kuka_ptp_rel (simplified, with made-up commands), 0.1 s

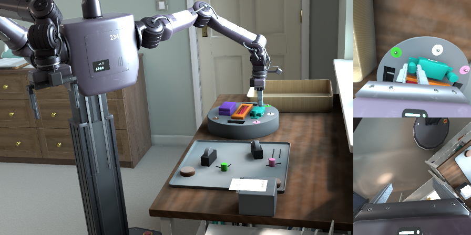R joints -9 134 22 118 -73 41 137, 399 -314 399, 0 0 -100, 0 100 0, 110. L joints 52 103 -96 66 -52 24 -78, 171 735 107, 0 -1 -100, 67 -75 1, 23. Torso joints 757. Base. Camera 1628 -737 778, -78 53 -33, 58 81 -9

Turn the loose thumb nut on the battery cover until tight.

L: PTP_REL {A1 -2.91, A2 -0.04, A3 1.75, A4 0.20, A5 0.99, A6 0.64, A7 -10.69}
L: GRIP(0.2)
